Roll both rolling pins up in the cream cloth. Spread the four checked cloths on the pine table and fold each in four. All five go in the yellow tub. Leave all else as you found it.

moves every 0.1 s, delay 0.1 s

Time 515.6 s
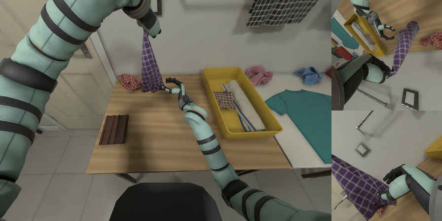C553 R499593354411496546546500589031t513517604i518561606m504561605e557624252 L484537359481527594430429506000t512456600i518453605m504457603e420546306 E500546

hold
hold
R501499499
R502499499
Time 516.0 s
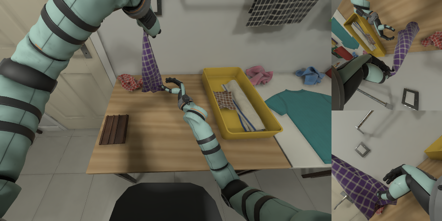C553 R499593354412497546547500589031t513517604i518561606m504561605e556624252 L484537359481527594430429506000t512456600i518453605m504457603e420546306 E500546

hold
hold
hold
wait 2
R497499499500503500500t500501500m500499500
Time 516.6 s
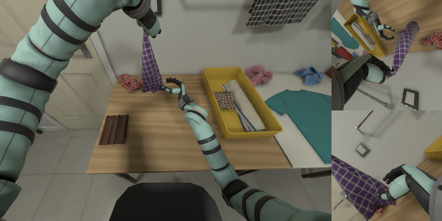C553 R499593354412497547547500589031t513517604i518561606m504561605e557624252 L484537359481527594430429506000t512456600i518453605m504457603e420546306 E500546

R493500498500506500500t499500500i500499500m500501500e479501493
R490500497500508500500t500504499i500496499m500499500e473500490
R488499498500508500500t500501500i500499500e471499490
R492499498500505500500e491499500
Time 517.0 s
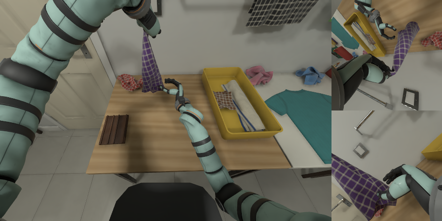C553 R497593354415497553553500585030t513518604i518560605m504561605e549624249 L484538359481527594430429506000t512456600i518453605m504457603e420546306 E500546

Re515500510
Re527498516
Re530496519
R500499499500501500500m500501500e527494519
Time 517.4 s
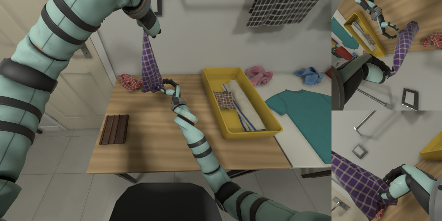C553 R495593354418497557557500582028t513519604i518560606m504560605e552624251 L484538359481527594430429506000t512456600i518453605m504457603e420546306 E500546

R494499499500503500500m500499500e508496511
R489499498501505500500t500501500i500499500e487499501
R487499497500505500500t500504499i500497499m500499500e479501496
R487499498500504500500t500501500i500499500m500499500e479500497
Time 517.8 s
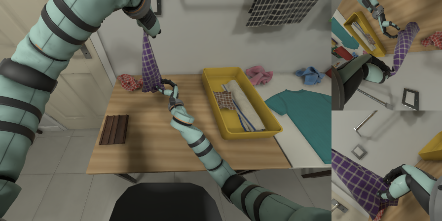C553 R492594354421496561561499579028t513519604i518560606m504560605e555623255 L484538359481527594430429506000t512456600i518453605m504457603e420546306 E500546

R487499498500503501500e483499500
R488499498500502500500e488498502
R491498498500501500500e494497504
R493498498e498497505
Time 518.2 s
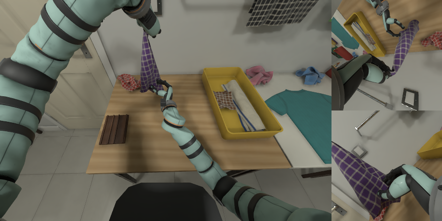C553 R487594354424496565565500576026t513520604i518559606m504559605e548622255 L484537359481527594430429506000t512456600i518453605m504457603e420546306 E500546

Re500498504
hold
hold
hold
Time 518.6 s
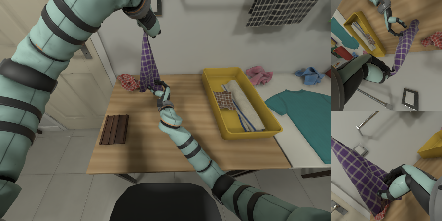C553 R485594354424496565565500576026t513520604i518559606m504559605e548622256 L484538359481527594430429506000t512456600i518453605m504457603e420546306 E500546

R500498499
hold
hold
hold
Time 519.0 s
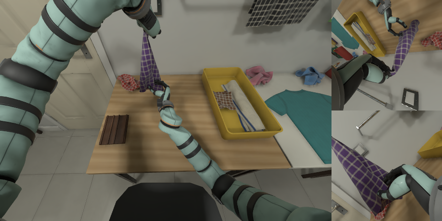C553 R485594354424496565565500576026t513520604i518559606m504559605e548622256 L484538359481527594430429506000t512456600i518453605m504457603e420546306 E500546

hold
hold
hold
hold
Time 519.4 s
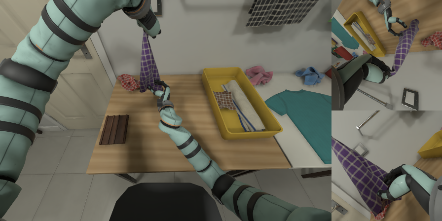C553 R485594354424496565565500576026t513520604i518559606m504559605e548622256 L484538359481527594430429506000t512456600i518453605m504457603e420546306 E500546

R502501499500499500500i500501500
R503504498500497500500t500499500m500501500
R502506498500495500500
R501507498500494500500t500498500i500502500m500502500
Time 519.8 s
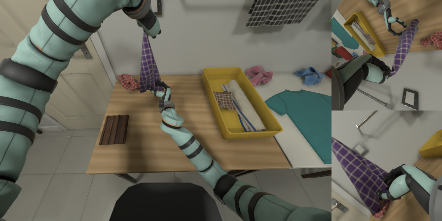C553 R485596353422496562562500578027t513519604i518559606m504559605e550622256 L484538359481527594430429506000t512456600i518453605m504457603e420546306 E500546

R502508498500494500500
R502509498500495500500
R501507498500496500500
R500504498500497500500
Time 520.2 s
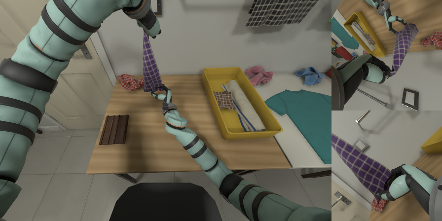C553 R486600353417496556556500583030t512518604i518561606m504561605e555622256 L484538359481527594430429506000t512456600i518453605m504457603e420546306 E500546

R500501499
hold
hold
hold
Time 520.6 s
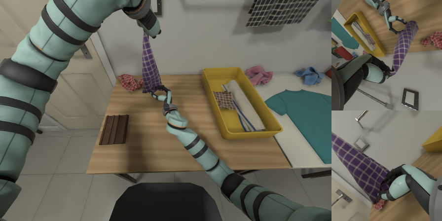C553 R486601353416496554554500584031t512518604i518561606m504561605e556622256 L484538359481527594430429506000t512456600i518453605m504457603e420546306 E500546

hold
hold
hold
hold
